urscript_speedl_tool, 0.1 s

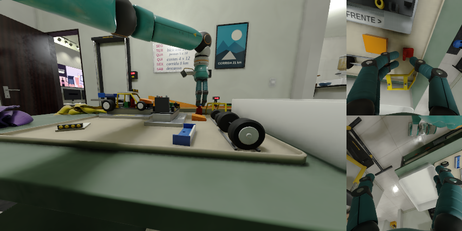R 304 -243 -58, 0 100 0, -83 0 57, 126, tips 0 -75 146, 12 74 147, -12 74 147. L 112 20 495, -1 100 0, 3 0 100, 22, tips 0 20 146, 12 -19 147, -12 -19 147. Base. Head 34 9. Camera 935, 0 15 99, 100 0 0

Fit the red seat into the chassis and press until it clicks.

speedl(in_tool([0.000, 0.000, 0.000, 0.00, 0.00, 0.00]), a=5) # right
rq_move(0) # right
set_thumb([0.000, 0.000, 0.000]) # right
set_index([0.000, 0.000, 0.000]) # right
set_middle([0.000, 0.000, 0.000]) # right
speedl(in_tool([0.002, 0.001, 0.054, 0.00, 0.00, 0.00]), a=5) # left
rq_move(230) # left
set_thumb([0.000, -0.048, -0.025]) # left
set_index([0.000, 0.032, -0.015]) # left
set_middle([0.000, 0.032, -0.015]) # left
set_base([0.000, 0.000, 0.00])
set_head([0.00, 0.00])
